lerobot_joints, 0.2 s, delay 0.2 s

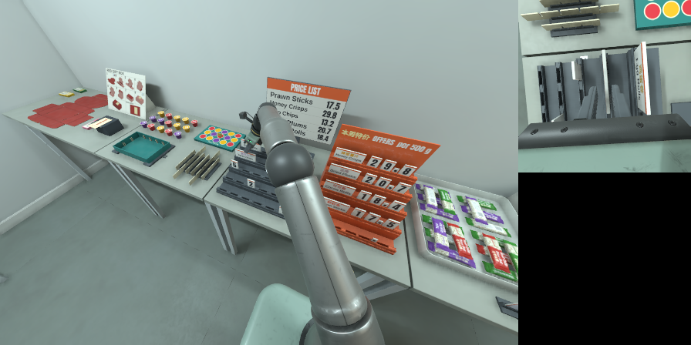R joints -49 53 -24 57 44 64 -71, 571 502 156, 0 41 -91, 100 0 0, 22. Torso joints 533. Base. Camera 5 184 684, 62 28 -73, 42 -91 0
{"j1.pos": -48.9, "j2.pos": 52.5, "j3.pos": -24.2, "j4.pos": 57.3, "j5.pos": 43.6, "j6.pos": 64.1, "j7.pos": -71.1, "grip.pos": 20, "t1.pos": 532.6, "forward.pos": 0.0, "left.pos": 0.0, "turn_left.pos": 0.0}

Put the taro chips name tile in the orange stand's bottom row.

{"j1.pos": -48.5, "j2.pos": 55.9, "j3.pos": -22.5, "j4.pos": 56.2, "j5.pos": 44.6, "j6.pos": 60.9, "j7.pos": -71.7, "grip.pos": 20, "t1.pos": 532.6, "forward.pos": 0.0, "left.pos": -0.1, "turn_left.pos": 0.0}
